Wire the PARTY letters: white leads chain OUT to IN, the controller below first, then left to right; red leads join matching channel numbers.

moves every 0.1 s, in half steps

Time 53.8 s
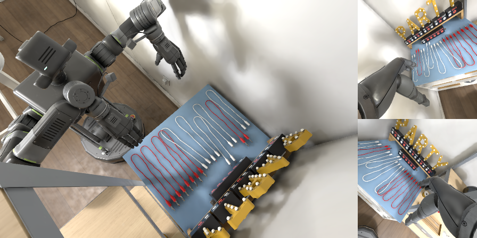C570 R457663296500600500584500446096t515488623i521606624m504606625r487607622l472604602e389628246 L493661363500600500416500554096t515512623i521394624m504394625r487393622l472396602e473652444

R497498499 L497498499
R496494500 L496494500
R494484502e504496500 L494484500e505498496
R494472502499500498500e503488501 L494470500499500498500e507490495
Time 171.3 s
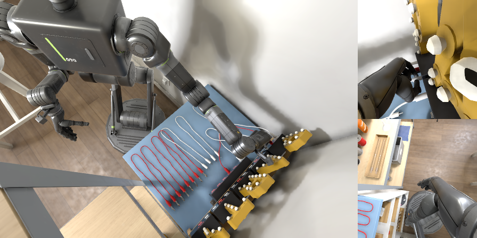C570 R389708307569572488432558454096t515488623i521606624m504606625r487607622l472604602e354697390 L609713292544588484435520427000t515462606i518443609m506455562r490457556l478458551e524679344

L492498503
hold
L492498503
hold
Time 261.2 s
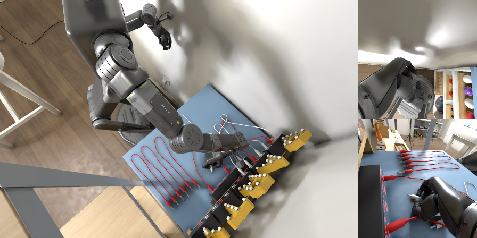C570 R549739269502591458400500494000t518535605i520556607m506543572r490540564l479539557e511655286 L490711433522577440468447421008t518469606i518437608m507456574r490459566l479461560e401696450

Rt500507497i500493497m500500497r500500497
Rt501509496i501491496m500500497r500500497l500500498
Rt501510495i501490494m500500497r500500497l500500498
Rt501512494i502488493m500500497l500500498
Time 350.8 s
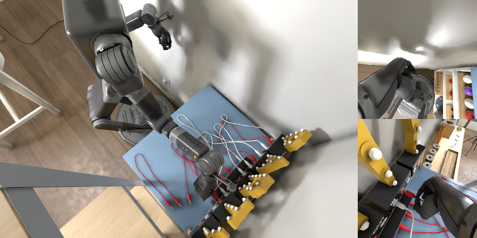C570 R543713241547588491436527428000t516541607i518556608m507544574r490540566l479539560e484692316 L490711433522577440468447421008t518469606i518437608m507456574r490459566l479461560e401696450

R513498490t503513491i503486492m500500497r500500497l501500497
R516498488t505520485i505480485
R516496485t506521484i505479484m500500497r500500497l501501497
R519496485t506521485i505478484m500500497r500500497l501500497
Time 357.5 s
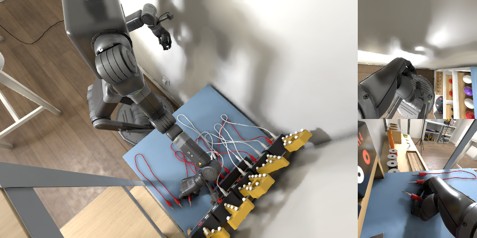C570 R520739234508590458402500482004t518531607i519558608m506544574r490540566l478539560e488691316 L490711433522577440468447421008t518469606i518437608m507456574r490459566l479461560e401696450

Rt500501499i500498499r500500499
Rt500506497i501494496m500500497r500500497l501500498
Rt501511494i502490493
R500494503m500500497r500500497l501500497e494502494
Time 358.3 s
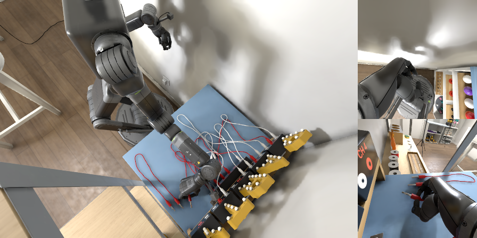C570 R519736234509591459402500479002t518534606i519557608m506544569r490540562l479540556e485692316 L490711433522577440468447421008t518469606i518437608m507456574r490459566l479461560e401696450

R489448491502476496500m500500497r500501497l500500498
R488452487502470496500
R486452485503466497500m500500497r500501498l500501498
R488452484504464496500
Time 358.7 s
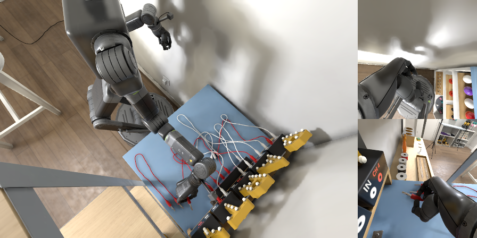C570 R517725232520591463409503459002t518534606i518557608m506544565r490541558l479540553e478695317 L490711433522577440468447421008t518469606i518437608m507456574r490459566l479461560e401696450

R486454483503464494500
R489456480503466494500m500501499r500501499l500501499
R495460474502466496500
R501466469502468496500
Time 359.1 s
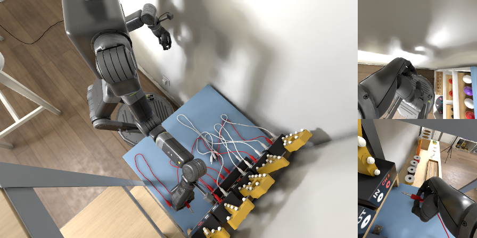C570 R515716228531591472422508438002t518534606i518557608m506545563r490541557l478541552e470696313 L490711433522577440468447421008t518469606i518437608m507456574r490459566l479461560e401696450

R509474466500472497500r500501499l500501499e478492463
R514482471500482497500
R513490479
R509496489
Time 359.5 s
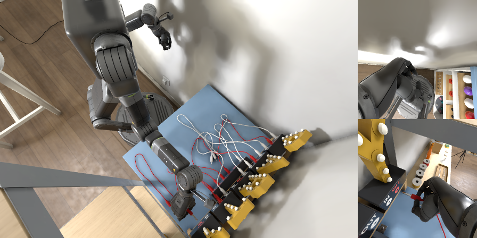C570 R517713221536590477431509428002t518534606i518557608m506545563r490542556l478542551e468694307 L490711433522577440468447421008t518469606i518437608m507456574r490459566l479461560e401696450

hold
hold
hold
hold
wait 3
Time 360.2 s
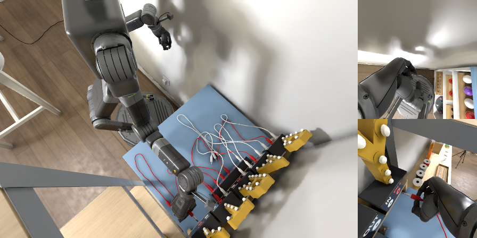C570 R517713221536590477431509428002t518534606i518557608m506545563r490542556l478542551e468694307 L490711433522577440468447421008t518469606i518437608m507456574r490459566l479461560e401696450

R506500500501504501500
R510500496503506503500
R514498495503506503500
R514498495501506501500
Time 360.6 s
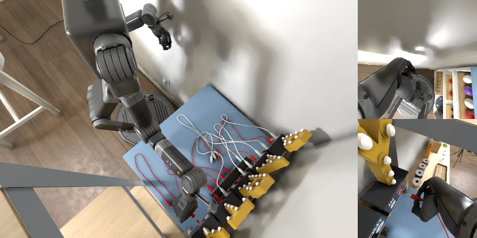C570 R519713220534591477428510431002t518534606i518557608m506545563r490542556l478542551e471693305 L490711433522577440468447421008t518469606i518437608m507456574r490459566l479461560e401696450

R511498495
R509498495
hold
hold
hold
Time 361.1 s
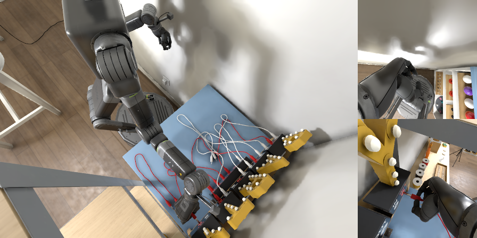C570 R521713218534591477428510432002t518534606i518557608m506545563r490542556l478542551e473692304 L490711433522577440468447421008t518469606i518437608m507456574r490459566l479461560e401696450

R504496499t501508496i502490494l501499501
R507496493t502513493i503486491m500500501
R510498490t502514493i503485491
R510498490t502515493i503485491m500500499
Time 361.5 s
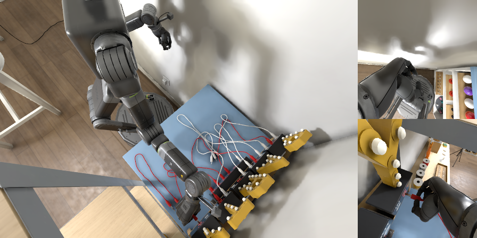C570 R522713217534591477427510432001t518534606i519556608m506545564r490542556l478541552e474691303 L490711433522577440468447421008t518469606i518437608m507456574r490459566l479461560e401696450

R513496490m500500499r499501500l500501499
R514496489t503518490i504482488
R516498488t503520488i504480486
R517498489t504523485i505478483
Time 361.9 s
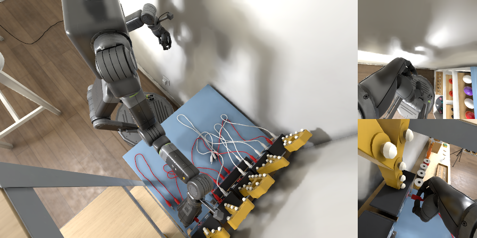C570 R523713215533591477427510432001t516535606i519556608m506545563r490543556l478542551e476690301 L490711433522577440468447421008t518469606i518437608m507456574r490459566l479461560e401696450

R519494488t505525483i506476480
R522494485t506528481i507474478
R522496485t506529480i507473476
R517496489
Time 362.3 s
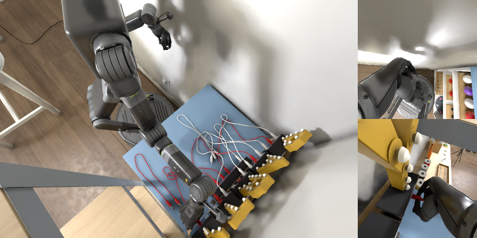C570 R525713213533591477427510432000t516536605i518557608m506545563r489543556l478542551e478689300 L490711433522577440468447421008t518469606i518437608m507456574r490459566l479461560e402696450

R513494493
hold
hold
hold
R503496500
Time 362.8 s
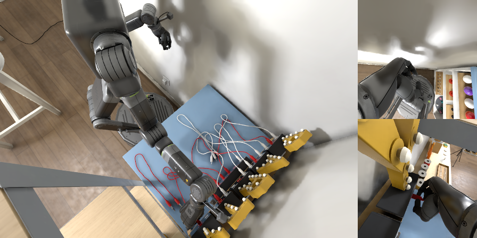C570 R526713213533591477427510432000t516536606i518558608m506545563r489543556l478542551e479688300 L490711433522577440468447421008t518469606i518437608m507456574r490459566l479461560e402696450

R497496508
hold
R498496507t505527479
R498496507
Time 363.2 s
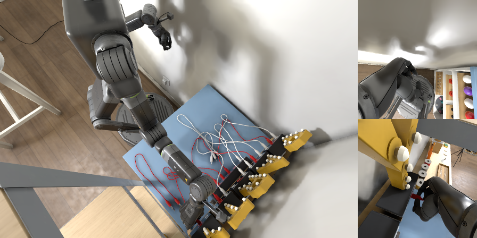C570 R525713214534591477427510432000t517537606i518558608m506545563r489543556l478542551e478689301 L490711433522577440468448421008t518469606i518437608m507456574r490459566l479461560e402696450

hold
hold
R500496503
hold
hold
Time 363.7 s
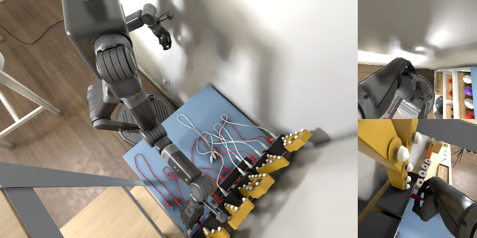C570 R525713214534591477428510432000t517537606i518558608m506545563r489543556l478542551e478689301 L490711433522577440468447421008t518469606i518437608m507456574r490459566l479461560e401696450

hold
Rt502518488i504480487
Rt501503498i501496498
Rt500499500i500501500
Rt500499500
Rt500499499i500502499
Rt500498499i500502499
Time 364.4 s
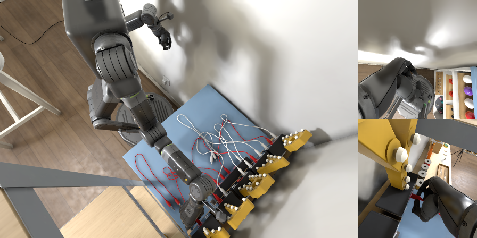C570 R525713214534591477428510432003t517534606i518560609m506545563r489543556l478542551e478689301 L490711433522577440468447421008t518469606i518437608m507456574r490459566l479461560e401696450

Rt500493500i499507499m500499503r500499502l500499502
Rt500492502i499507500m500499506r500498504l500499503
Rt500495501i499504500r500498507l501498505
Rt500499500m500500506l501499503
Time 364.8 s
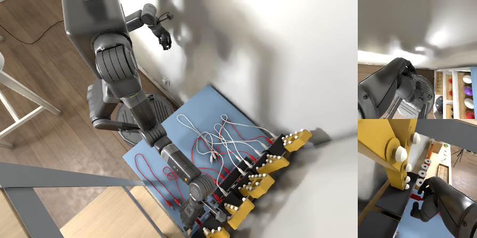C570 R525713214534591477428510432014t517526607i517567608m506544568r490541560l478541554e478689301 L490711433522577440468447421008t518469606i518437608m507456574r490459566l479461560e401696450

Rm500500506l501498504
Rr500500502
R500494503r500500502l501499503
R496486507m500500501l500500502
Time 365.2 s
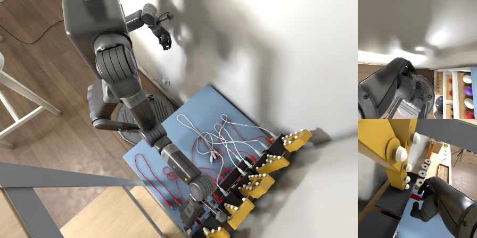C570 R525713214534591477428510432013t517527606i517567608m506544573r490541564l479539558e478689301 L490711433522577440468447421008t518469606i518437608m507456574r490459566l479461560e401696450

R487480512r500500501
R470474518499500501500
R451476521497500503500r500499501
R430490528494500503500
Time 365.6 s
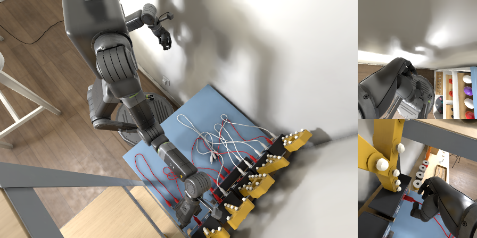C570 R519708217533591476428508432013t517527606i517567608m506544574r490541566l478539559e474691303 L490711433522577440468447421008t518469606i518437608m507456574r490459566l479461560e401696450

R416510533493500504500
R417532535493498504500
R424550533493498504500e421522553
R436562531493498504500e426516553
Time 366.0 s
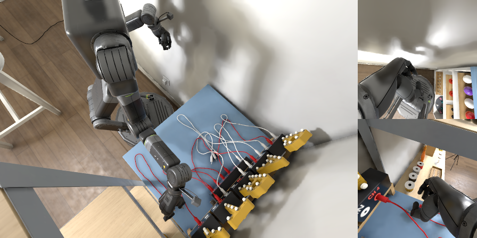C570 R504713222532591473428504431013t517527606i517567608m506544574r490540566l478539559e459697313 L490711433522577440468447421008t518469606i518437608m507456574r490459566l479461560e401696450

R447566528494500506500e439512549
R467566520
R485560514499500501500
R496548507
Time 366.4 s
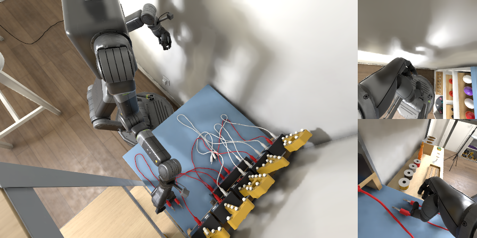C570 R494728227529591470428500430013t517527606i517567608m506544574r490540566l478539559e451698321 L490711433522577440468447421008t518469606i518437608m507456574r490459566l479461560e402696450

R498532504
hold
hold
hold
R503498503
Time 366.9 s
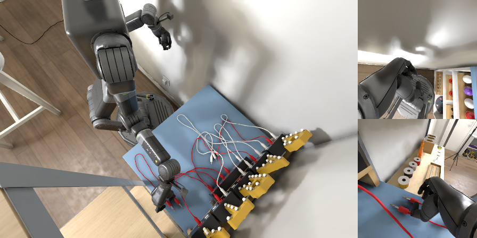C570 R494732227530591470428500430013t517527606i517567608m506544574r490540566l478539559e450699322 L490711433522577440468447421008t518469606i518437608m507456574r490459566l479461560e402696450

hold
R503506503
R503516503
R504526504
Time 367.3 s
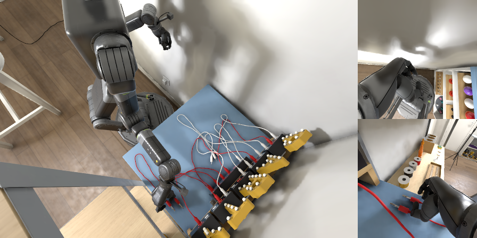C570 R494734227529591470428500430013t517527606i517567608m506544574r490540566l478539559e450699323 L490711433522577440468447421008t518469606i518437608m507456574r490459566l479461560e402696450

R504526504
R504522504
R503514503
R501506501
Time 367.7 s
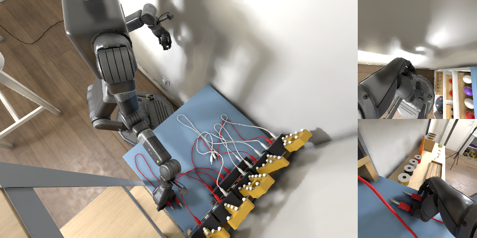C570 R495739228529591470428500430013t517527606i517567608m506544574r490540566l478539559e451699323 L490711433522577440468447421008t518469606i518437608m507456574r490459566l479461560e402696450

hold
R501500501
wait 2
Rt500505500i501495500
hold
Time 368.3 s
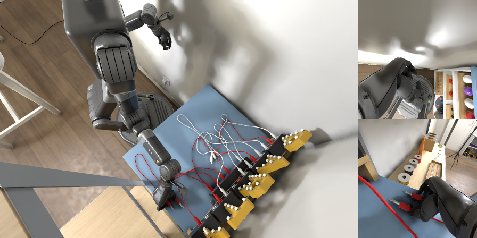C570 R495739228530591470428500430012t518528606i517566608m506544574r490540566l478539559e451699323 L490711433522577440468447421008t518469606i518437608m507456574r490459566l479461560e402696450

Ri501495500
Ri501495500
Ri500495500
Rt500502500i500495500
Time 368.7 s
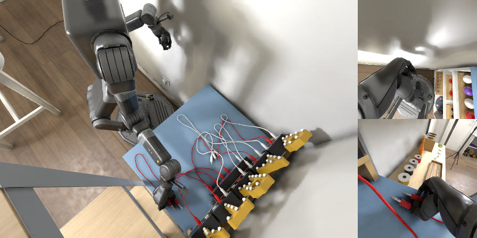C570 R495739228530591470428500430005t518532606i519559608m506544574r490540566l478539559e451699323 L490711433522577440468447421008t518469606i518437608m507456574r490459566l479461560e402696450

Rt500503500i499500500
Rt500503498i501496498r500500499
Rt501508496i502491495m500500497r500500497l501501498
Rt500510495i502489494
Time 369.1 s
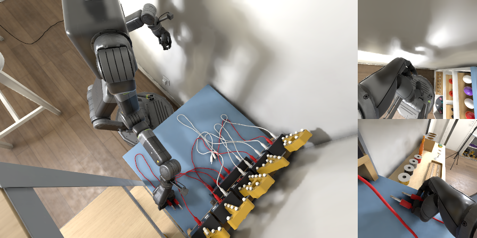C570 R495739228529591470428500430002t518533606i519557607m506544573r490540565l478539559e451699323 L490711433522577440468447421008t518469606i518437608m507456574r490459566l479461560e402696450

Rt500507497i501492496m500500497r500500497l501501497
Rt500505498i501494498m500500497r500500497
Rm500500497l500500498
Rt500506497i501493497m500500497r500500497l500500498
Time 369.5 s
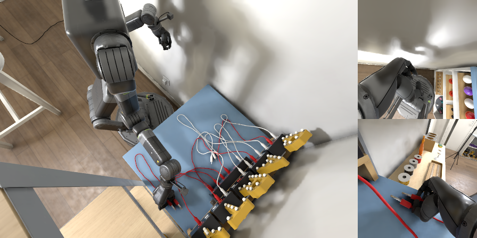C570 R495739228529591470428500430002t518534606i519557608m507544569r490540562l479540556e451699323 L490711433522577440468447421008t518469606i518437608m507456574r490459566l479461560e402696450

Rt500508496i501491495m500500497l500500498
Rt501509496i502490495m500500497r500501497l500501498
Rt501510495i502489494m500500497r500501497l500501498
Rt501512494i503488493m500500497l500501498
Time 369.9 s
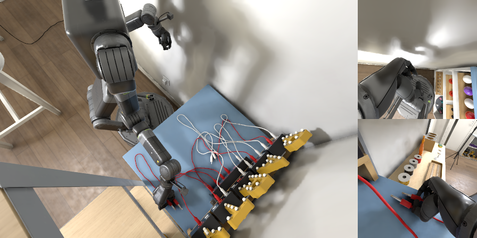C570 R495739228529591470428500430001t518534606i518557608m507544565r490541558l478541553e451699323 L490711433522577440468447421008t518469606i518437608m507456574r490459566l479461560e402696450

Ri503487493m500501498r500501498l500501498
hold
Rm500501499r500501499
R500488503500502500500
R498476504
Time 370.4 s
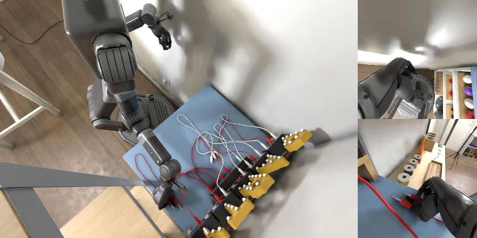C570 R495739228529591470428500430002t518534606i518556608m507545563r490542556l478542551e451699324 L490711433522577440468447421008t518469606i518437608m507456574r490459566l479461560e402696450

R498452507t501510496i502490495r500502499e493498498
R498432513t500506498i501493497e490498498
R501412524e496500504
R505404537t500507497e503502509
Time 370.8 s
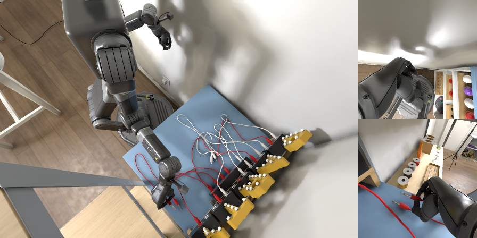C570 R494729229529591469428500431002t518534607i518557608m507545563r490543556l478542551e450699324 L490711433522577440468447421008t518469606i518437608m507456574r490459566l479461560e402696450

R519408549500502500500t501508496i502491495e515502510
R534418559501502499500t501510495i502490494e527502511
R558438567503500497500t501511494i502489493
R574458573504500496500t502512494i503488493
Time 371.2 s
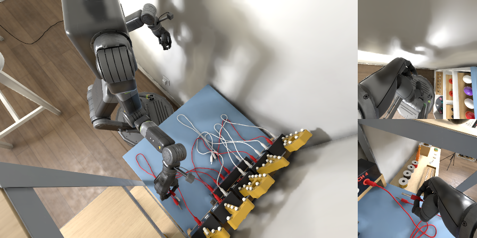C570 R500710241530590470427501431002t517534607i518556608m507545563r490543556l478542551e455699326 L490711433522577440468447421008t518469606i518437608m507456574r490459566l479461560e402696450

R587472572506500494500t502513493i503487492
R592480568507500493500t502512494i503488493e563496520
R595490559507500493500e565494516
R599498555509500492500t501509496i502491495e567490516
